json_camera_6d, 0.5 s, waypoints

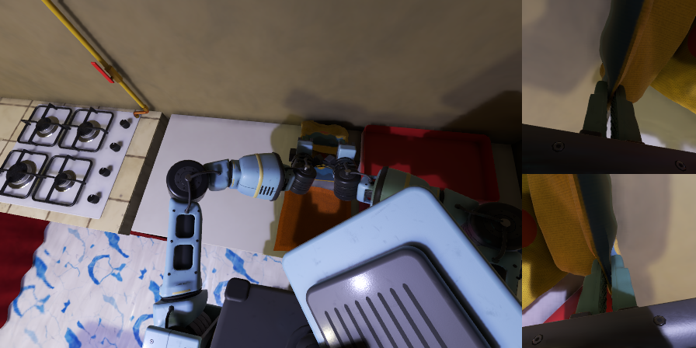R 276 -101 820, 18 -62 76, -1 -78 -63, 7. L 155 -116 840, 19 -61 76, 1 78 63, 6. Base. Camera 898, -11 -35 -93
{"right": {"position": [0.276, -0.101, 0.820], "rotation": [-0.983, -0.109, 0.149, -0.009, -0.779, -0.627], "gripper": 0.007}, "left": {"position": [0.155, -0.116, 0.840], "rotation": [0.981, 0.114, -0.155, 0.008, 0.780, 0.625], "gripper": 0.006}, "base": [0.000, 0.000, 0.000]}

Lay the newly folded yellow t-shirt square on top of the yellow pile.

{"right": {"position": [0.272, -0.040, 0.838], "rotation": [-0.983, -0.109, 0.148, -0.012, -0.766, -0.643], "gripper": 0.006}, "left": {"position": [0.151, -0.054, 0.859], "rotation": [0.981, 0.116, -0.154, 0.011, 0.763, 0.647], "gripper": 0.004}, "base": [0.000, 0.000, 0.000]}
